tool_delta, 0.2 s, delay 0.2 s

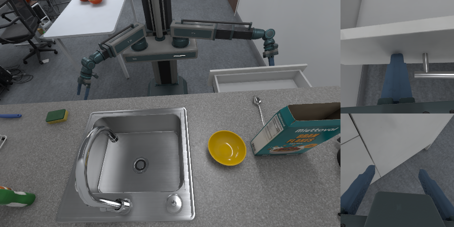R -684 794 708, -43 74 -52, -77 0 64, 80. L 657 786 849, 19 70 -68, -98 16 -11, 0. Camera 836, -6 83 55, 100 7 0

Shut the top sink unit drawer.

R500500500 L501500501500500500515
